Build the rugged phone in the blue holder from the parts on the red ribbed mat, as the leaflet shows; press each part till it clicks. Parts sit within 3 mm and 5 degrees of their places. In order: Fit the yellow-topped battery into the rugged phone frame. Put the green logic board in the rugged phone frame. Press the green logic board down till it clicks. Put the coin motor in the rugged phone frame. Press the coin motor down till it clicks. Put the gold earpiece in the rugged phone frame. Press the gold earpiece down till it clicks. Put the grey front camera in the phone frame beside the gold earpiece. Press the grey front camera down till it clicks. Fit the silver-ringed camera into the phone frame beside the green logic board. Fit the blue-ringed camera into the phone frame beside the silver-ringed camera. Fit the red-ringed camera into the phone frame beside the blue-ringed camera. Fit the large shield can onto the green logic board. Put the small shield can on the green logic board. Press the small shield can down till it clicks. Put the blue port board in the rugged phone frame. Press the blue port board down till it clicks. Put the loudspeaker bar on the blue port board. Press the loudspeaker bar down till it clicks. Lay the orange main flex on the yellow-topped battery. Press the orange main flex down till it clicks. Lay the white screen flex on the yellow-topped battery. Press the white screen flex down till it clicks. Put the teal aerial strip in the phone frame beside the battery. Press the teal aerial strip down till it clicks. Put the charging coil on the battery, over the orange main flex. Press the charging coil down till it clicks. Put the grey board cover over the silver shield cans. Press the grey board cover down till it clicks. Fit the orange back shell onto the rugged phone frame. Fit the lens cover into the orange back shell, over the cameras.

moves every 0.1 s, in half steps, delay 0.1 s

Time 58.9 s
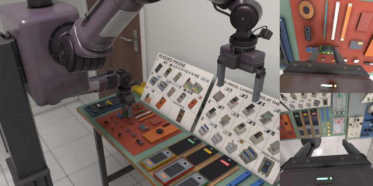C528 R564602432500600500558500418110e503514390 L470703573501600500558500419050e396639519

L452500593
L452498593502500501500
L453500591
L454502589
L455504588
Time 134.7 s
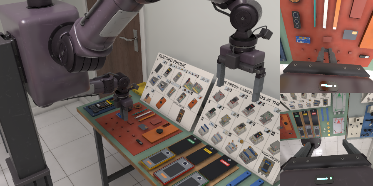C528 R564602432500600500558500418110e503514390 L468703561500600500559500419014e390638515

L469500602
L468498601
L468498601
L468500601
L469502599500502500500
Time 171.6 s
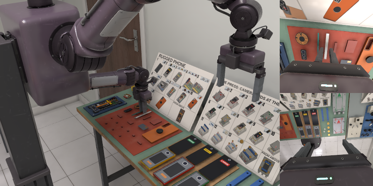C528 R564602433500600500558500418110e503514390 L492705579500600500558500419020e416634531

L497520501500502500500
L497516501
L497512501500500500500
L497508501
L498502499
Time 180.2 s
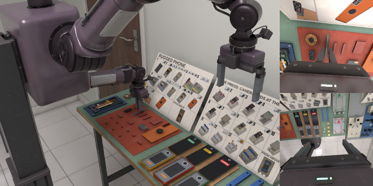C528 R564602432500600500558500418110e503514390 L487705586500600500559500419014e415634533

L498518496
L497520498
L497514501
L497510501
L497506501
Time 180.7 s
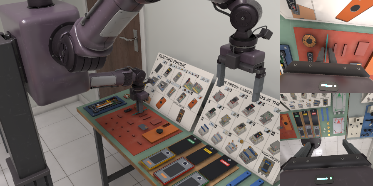C528 R564602432500600500558500418110e503514390 L487709586500600500558500418014e415634533

hold
hold
L498500499500500500486
hold
hold
L497498501
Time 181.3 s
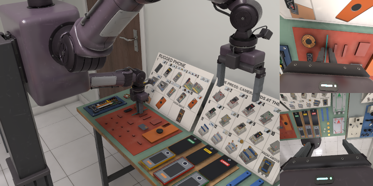C528 R564602432500600500558500418110e503514390 L487710586500600500558500418011e416634533

hold
hold
hold
L497490501
L493478500
L477472506
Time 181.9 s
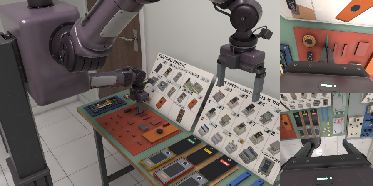C528 R564602433500600500558500418110e503514390 L487708586500600500558500418003e415634533

L456472517
L428482527
L406492534
L398498536
L399500537
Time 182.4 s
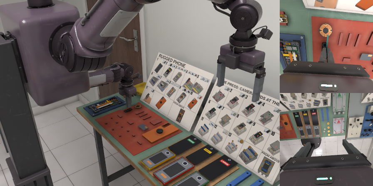C528 R564602432500600500558500418110e503514390 L472703591501600500558500418003e406637529

L402504537
L406506534
L414510530
L429510525
L451508516
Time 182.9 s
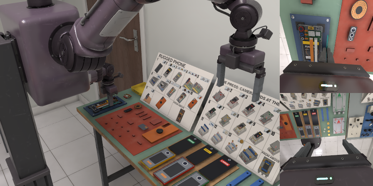C528 R564602433500600500558500418110e503514390 L444705601500600500558500418003e398638524

L473504509
L488502504
hold
hold
hold
hold
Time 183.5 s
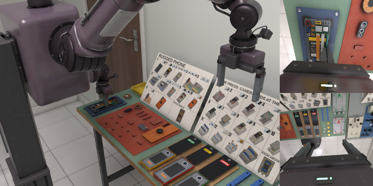C528 R564602433500600500558500418110e503514390 L439706603500600500558500418003e396638524

hold
L498504499
L498506499498498499500
L497506501
L497506501500500500510
L498502499500500500506
L498500499
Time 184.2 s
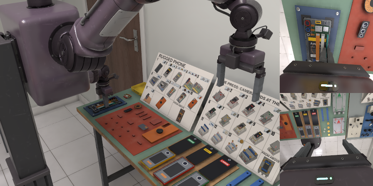C528 R564602433500600500558500418110e503514390 L439708603500600500558500419003e396638524

hold
hold
L497496501
L498492499
L499494497
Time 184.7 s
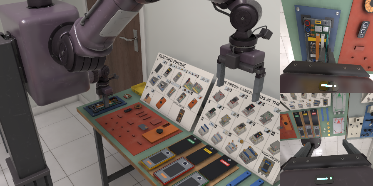C528 R564602433500600500558500418110e503514390 L439707603500600500559499419007e397638524

L502498494
hold
hold
L497500501500500500493
hold
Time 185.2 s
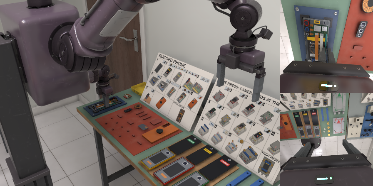C528 R564602433500600500558500418110e503514390 L440707602500600500559499419007e396638524

hold
hold
hold
L498504499
L498510499
L497512498
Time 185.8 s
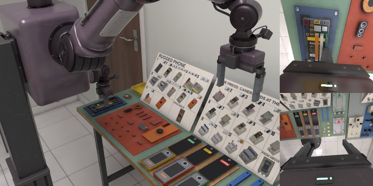C528 R564602433500600500558500418110e503514390 L440707602500600500559500419000e396638524

L497512498
L495518497
L495522497
L494522494
hold
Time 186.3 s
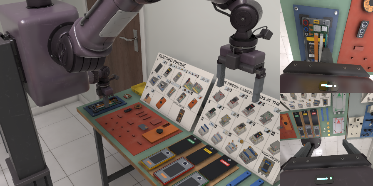C528 R564602432500600500558500418110e503514390 L440708601500600501559500419000e396638524

hold
hold
L497508498
L497494501
L502484501
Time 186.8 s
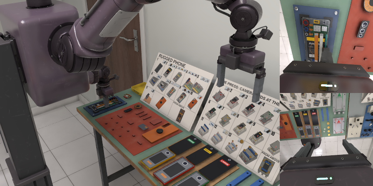C528 R564602432500600500558500418110e504514390 L440708601500600501559500419000e396638524

L512478500500500500540
L537484498500500500540
L566492498500500500540
L589498498500500500540
L600500501500500500540
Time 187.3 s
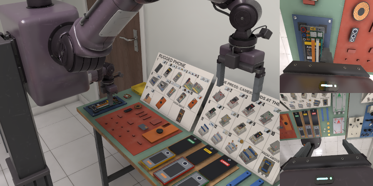C528 R564602432500600500558500418110e503514390 L448705602500600500558500419003e399638527

L600498501500500500538
L598498499
L589498498
L576496497
L552496498
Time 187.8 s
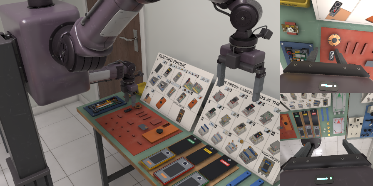C528 R564602433500600500558500418110e503514390 L474705602499600500558500419056e413633538

L529498500
hold
hold
hold
hold
